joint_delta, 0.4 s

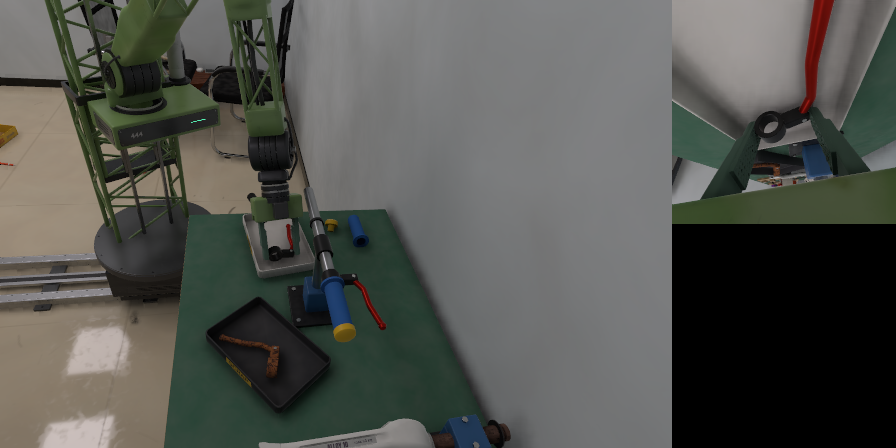R joints -3 43 121 -133 17 157, 845 -10 19, 46 -19 -87, 38 92 0, 63. Torso joints 589. Camera 1390 -451 694, -52 58 -63, 68 73 12

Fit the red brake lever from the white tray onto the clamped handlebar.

R486457520586465452490
